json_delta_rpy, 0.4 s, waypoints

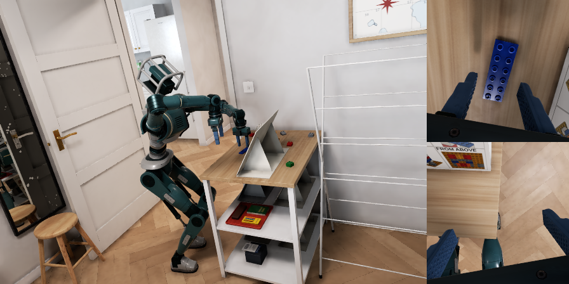R 409 -255 997, 0 0 -100, 0 -100 0, 110. L 469 119 807, -1 0 -100, 91 -42 0, 52. Base. Camera 784 -1794 1531, -24 91 -33, 97 20 -17

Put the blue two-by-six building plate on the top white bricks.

{"right": {"position": {"x": 0.0, "y": -0.1, "z": -0.1}}, "left": {"position": {"x": 1.3, "y": 1.0, "z": -33.4}, "rotation": {"roll": -0.1, "pitch": -0.1, "yaw": 0.3}}, "base": {"forward": -0.1, "left": -0.2, "turn_left": 0.0}}
